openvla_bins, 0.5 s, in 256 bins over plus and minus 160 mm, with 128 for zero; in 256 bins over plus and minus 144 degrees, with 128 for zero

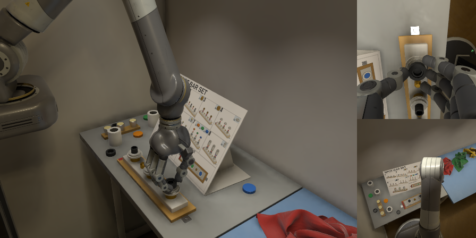R -23 176 925, 0 90 43, -88 20 -43, 32, tips 0 -27 176, 30 20 177, 0 28 179, -30 20 176. Camera 664, -2 -90 -45

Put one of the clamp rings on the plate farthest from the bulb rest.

129 128 126 129 177 152 28 128 128 128 128 128 128 128 129 128 128 128 128
